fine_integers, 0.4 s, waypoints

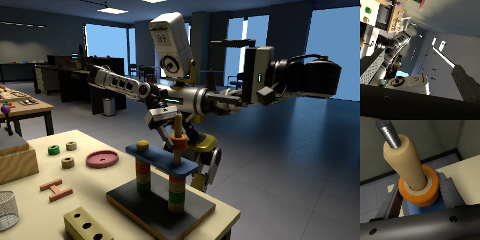R 417 212 276, 25 73 -64, 95 -32 0, 54. L 480 343 499, -1 -100 2, 14 2 99, 110. Base. Camera 972 534 533, -83 -47 -28, -50 87 2
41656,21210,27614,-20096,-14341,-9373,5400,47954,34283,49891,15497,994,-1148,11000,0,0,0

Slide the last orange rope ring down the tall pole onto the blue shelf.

41668,21194,22322,-20109,-14347,-9363,4444,47948,34280,49915,15490,989,-1151,11000,-2,3,-2
